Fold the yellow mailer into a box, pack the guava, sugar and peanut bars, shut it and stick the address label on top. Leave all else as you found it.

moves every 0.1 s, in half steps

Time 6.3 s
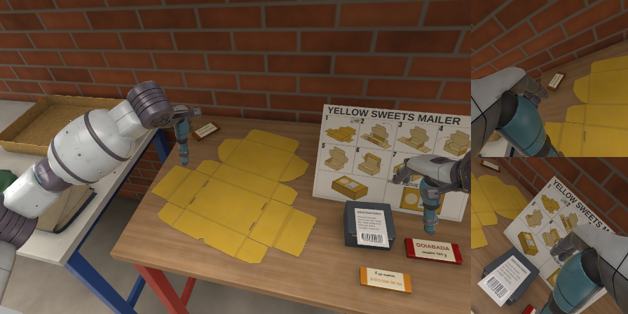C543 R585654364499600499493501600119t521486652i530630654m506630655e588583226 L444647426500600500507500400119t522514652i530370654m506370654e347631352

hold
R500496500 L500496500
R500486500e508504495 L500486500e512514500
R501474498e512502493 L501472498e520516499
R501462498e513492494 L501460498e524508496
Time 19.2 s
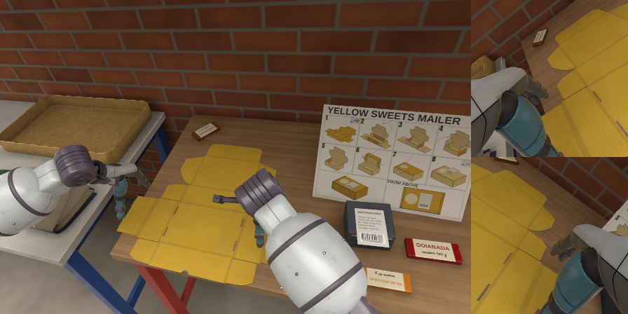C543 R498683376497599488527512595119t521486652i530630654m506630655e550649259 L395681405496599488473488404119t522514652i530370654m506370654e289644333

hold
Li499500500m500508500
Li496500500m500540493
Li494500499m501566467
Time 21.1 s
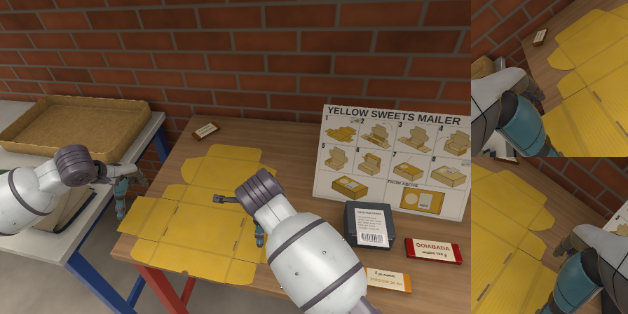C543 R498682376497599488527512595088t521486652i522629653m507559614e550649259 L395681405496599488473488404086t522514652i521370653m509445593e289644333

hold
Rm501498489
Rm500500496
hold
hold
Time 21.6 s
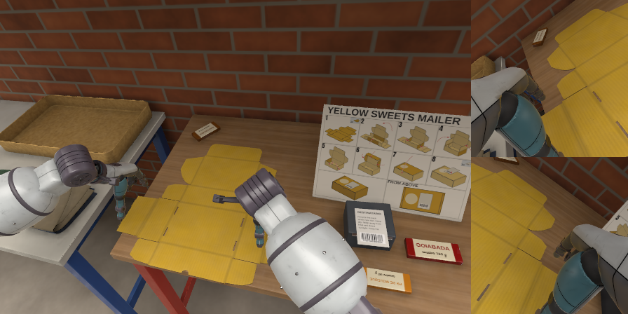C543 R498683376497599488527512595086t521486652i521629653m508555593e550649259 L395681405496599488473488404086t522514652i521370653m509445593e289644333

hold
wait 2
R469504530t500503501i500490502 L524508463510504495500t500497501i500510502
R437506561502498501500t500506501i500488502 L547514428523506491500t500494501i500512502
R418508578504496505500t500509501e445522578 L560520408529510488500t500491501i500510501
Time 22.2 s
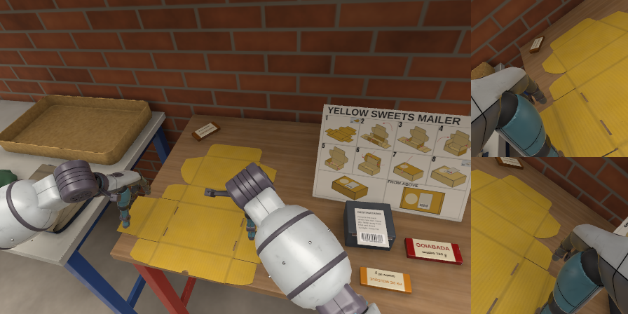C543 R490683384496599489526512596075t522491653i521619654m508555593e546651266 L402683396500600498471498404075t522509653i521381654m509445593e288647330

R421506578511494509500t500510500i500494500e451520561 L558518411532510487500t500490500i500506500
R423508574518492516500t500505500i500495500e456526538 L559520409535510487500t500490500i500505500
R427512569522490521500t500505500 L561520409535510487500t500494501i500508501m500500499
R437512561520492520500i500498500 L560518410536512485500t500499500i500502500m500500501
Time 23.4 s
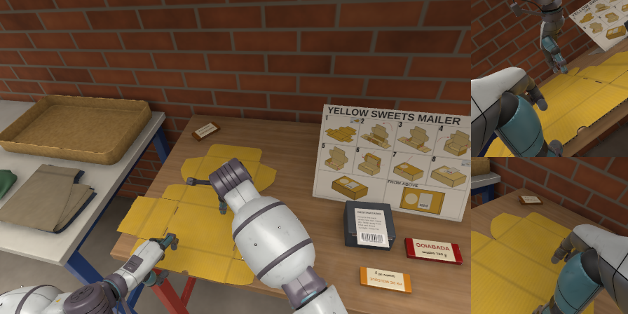C543 R469687405480598504518500598060t522503653i521613655m508555593e531660278 L429695358522587545462550422034t523480642i524407638m509445593e292675303

Lt501495490i501503495
R500504500 L499502497t501496494i501503498
R499524497500498500500 L502510494t500497499i500503499m500500499
R499546494 L503522492500498500500t500501499i500500499
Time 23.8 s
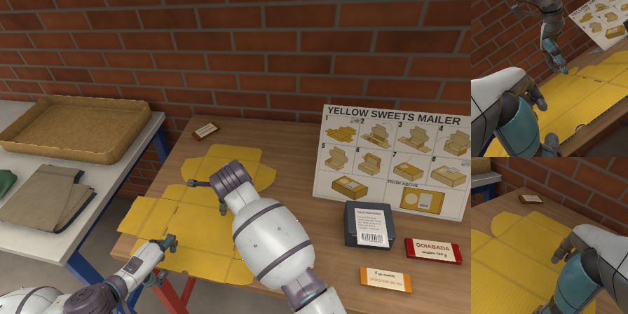C543 R469690404480598504517500599060t522503653i521613655m508555593e531660278 L429696357522587545462550422027t524475635i525410636m509445593e291675303

R499552494 L502540494t500500499i500501499
R498542499 L502550501t500497500i501505498m500500498e501510484
R500532500 L504544512t500500499i500500499m500500501e503504495
R500530500 L506528520t500500499i500500501m500500501e507502504
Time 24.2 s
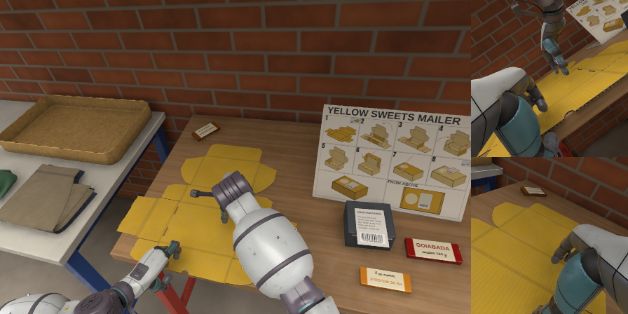C543 R469698404480598504517500599060t522503653i521613655m508555593e530664275 L430705358522587545463550422026t524474634i525411634m509445592e292677300

R502526501 L504512517t500500499i499497501
R500524500
R500520500 Li500499500
R498524499
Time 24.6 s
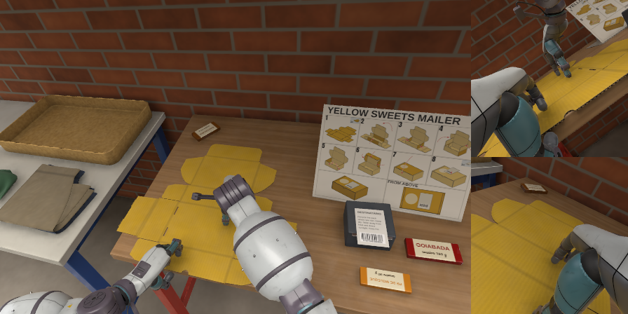C543 R469701404480598503517500599061t522503653i521613655m508555593e529665274 L430706359522587545463550422026t524474633i525409635m509445593e293677300

hold
R500524500
hold
Rt499499501
hold
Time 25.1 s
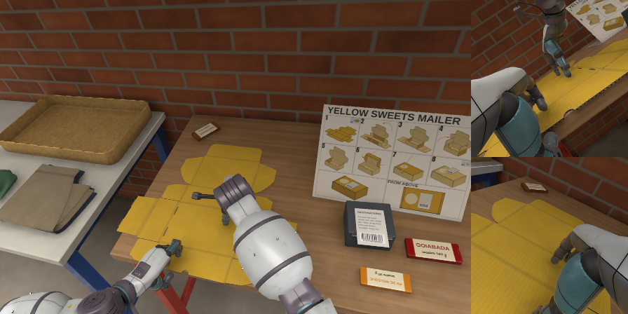C543 R469701404480598503517501599061t522503653i522613655m508555593e529665275 L430706359522587545463550422026t524474633i525409635m509445593e293677300

hold
R499524497 L501502506
Rt500501500i500498500m500500499 L503502507
Rt500505500i500494500m500500497
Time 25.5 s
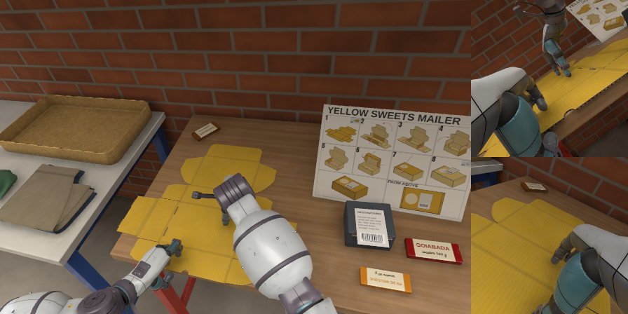C543 R469701404480598502517501599060t522503654i522613655m508555593e529664275 L430706360522587545463550422026t524474633i525409635m509445593e293677300

Rt500509500i501489501m500499496
Rt500510500m500500496
Rt500508500i500493500m500500496
R500526500502500501500t500505500i500498500m500500496 L501496506
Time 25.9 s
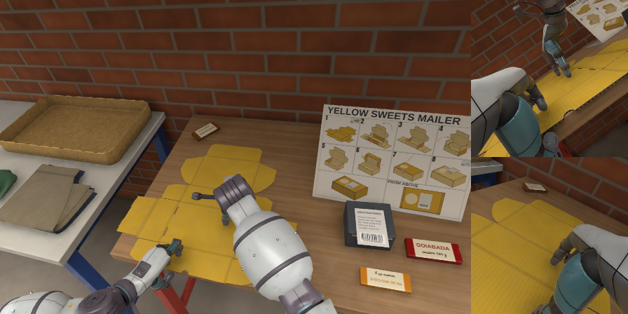C543 R469701404480598503517501599057t522504653i522608655m508554588e529665275 L430706359522587545463550422026t524474633i525409635m509445593e293677300

R500530500t499503500i499501500m500500496 L502490511
R500534500t500502500e502506489 L505486515497500501500
R500540500i500503500m501500500 L505484515496500502500
R500542500t500501501m500500502 L505480515
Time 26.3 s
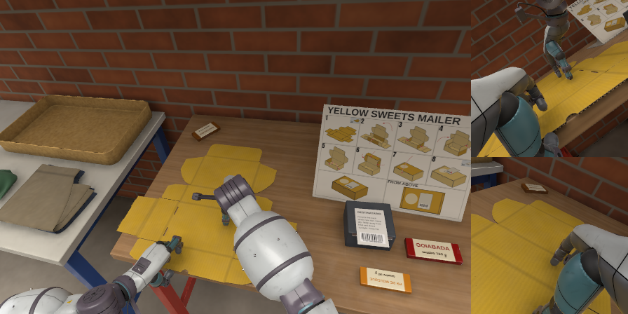C543 R469701404479598503517500599058t522503653i522608655m509554584e529664275 L431703361521587544462549421027t524475634i525409635m509445593e294677302

Ri500504500m500500504 L505480518
L506482520497500501500
Rm500500503 L505482525
Rt499500500m500500502 L510478533492498505500t500498499
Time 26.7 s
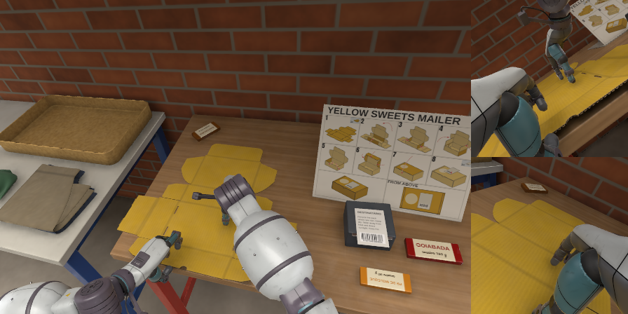C543 R469701404479598503517501599057t522504654i521608655m509554588e529664275 L431700362521588543462548421028t524476634i525409635m509445593e294676305

Ri500504500m500500502 L513470542483498508500t500497499e526480555
L517464551476500511500e535472570
Rm500500501 L518464557476500511500t500497499e537468572
Rm500500501 L517472559475500513500
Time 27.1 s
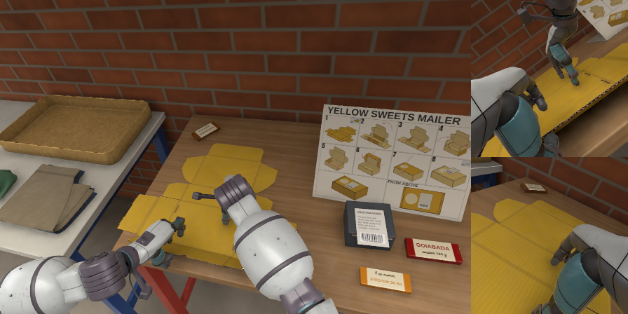C543 R469701404479598503517501599057t523504653i521608655m509554590e529664275 L433693369515594531460535415027t524475634i525409635m509445593e300671316

L516480563475500513500t500497499
L519490567474500511500t500497499
L519502570474500511500
L519516567474500511500t499498499
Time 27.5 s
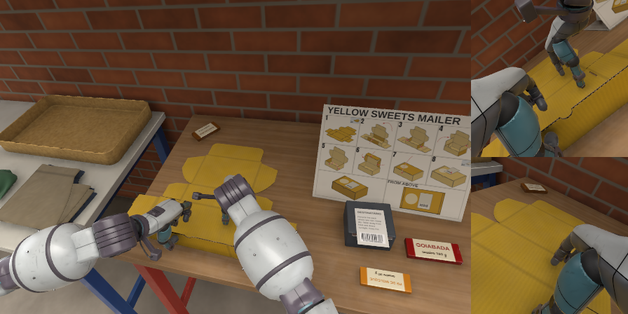C543 R469701404479598503517501599057t523505653i521609655m509554591e529664275 L436691380507599515457516411026t525474633i525409635m509445593e309666327

L516526563474500511500e546480544
L514534552479500510500e536486533
L509536537488500507500e522494517
L506532520
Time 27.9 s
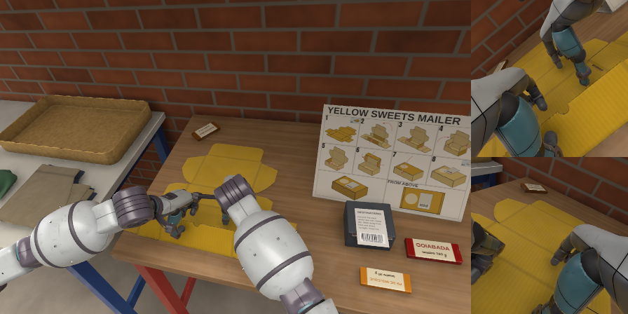C543 R469701404479598503517501599057t523504653i521609655m509554591e529664275 L438696388500600501457501410025t525472632i525409635m509445593e317664334

Lt499500501
Lt499501502
L501514510
Lt499502503
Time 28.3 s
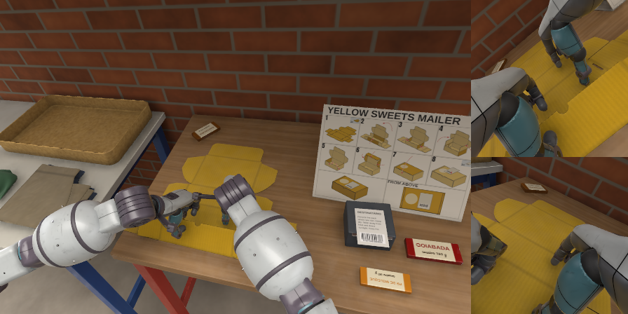C543 R469701404479598503517501599057t523505653i521609655m509554591e529664275 L439697389500600501457500410025t524472631i525409635m509445593e318664334

L499500502
L495476490t499502503
L491464473498500499500t499502502
L488468456
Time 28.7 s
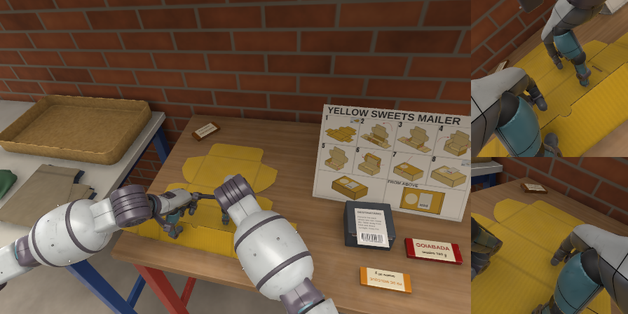C543 R469701404479598503517500599057t523504653i521608655m509554591e529664275 L437692386500600500457500410027t524475635i525409635m509445593e316663334

L486488444
L484504440e474506481
L487512451t500499499e478506483
L494510477t501499499e488504492
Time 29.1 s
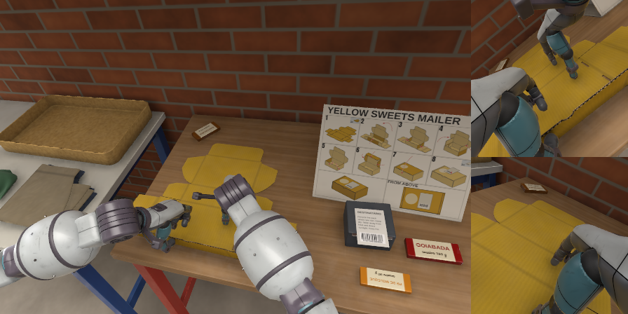C543 R469701404479598503517500599057t523504653i521608655m509554591e529664275 L434691374500600500457501410027t523475635i525409635m509445593e311664330

L499508497t501499499e498502499
hold
hold
hold
hold
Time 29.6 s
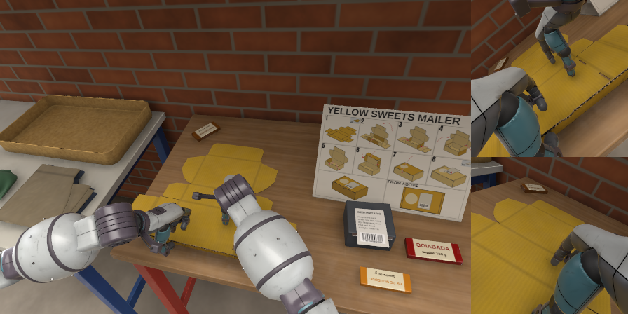C543 R469701404479598503517500599057t523504653i521608655m509554591e529664275 L434691373500600500457500410027t524474634i525409635m509445593e311665330

L503506507
hold
hold
hold
R499546497 L500504512510500495500
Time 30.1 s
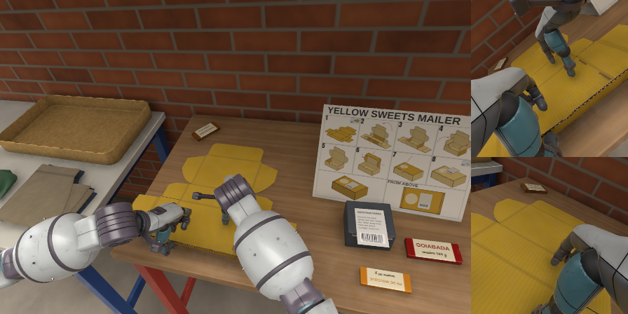C543 R469701404479598503517500599057t523504653i521608655m509554591e529664275 L434691373500600500457500410027t524474634i525409635m509445593e311665330

R499548497 L501502517524502489500t500500499
L499502516530502486500
L501500520528502487500
L507502530512502493500
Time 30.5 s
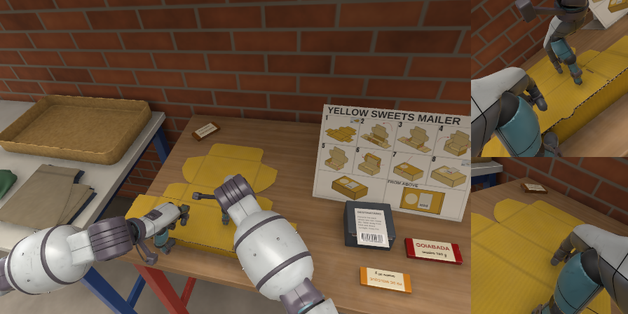C543 R469701404479598503517500599057t523504653i521609655m509554591e529664275 L434690376509598518457520412027t524474633i525409635m509445593e306667325

L513506546494502501500
L518512557483500508500e533480538
L517520559479500510500e539478542
L517526554479500510500
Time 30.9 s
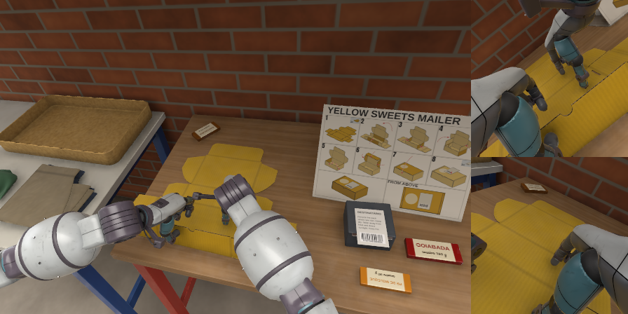C543 R469701404479598503517500599057t523504653i521609655m509554591e529664275 L437692385505599510456511411027t524475633i525409635m509445593e311664331

L515532547479500510500
L510534535487500506500t500499501
L505532522493500503500
L502526511
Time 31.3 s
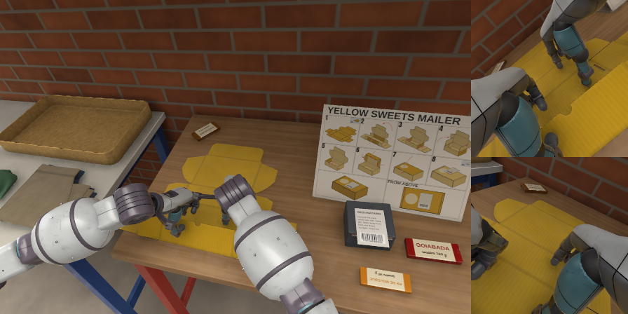C543 R469701404479598503517501599057t523505653i521609655m509554591e529664275 L438696390500600500455500411027t525475633i525409635m509445593e317663335

Lt499498501
hold
hold
L501520510
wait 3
Lt499499502
hold
hold
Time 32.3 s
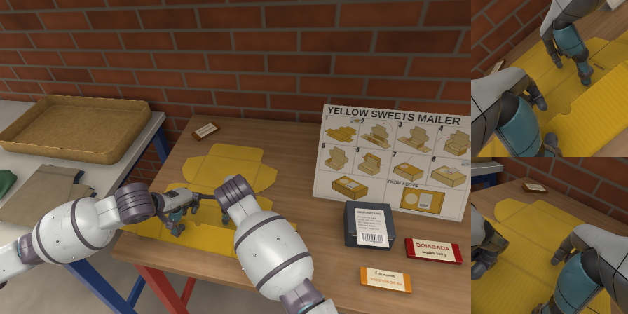C543 R469701404479598503517501599056t523505653i521610655m509554591e529664275 L438696390500600500455500411027t524475633i525409635m509445593e317663335

Lt499498502
hold
hold
hold
Lt499498502
hold
hold
hold
hold
Lt499497502
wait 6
Lt499496502
hold
L500512504
L497494498
L493480488
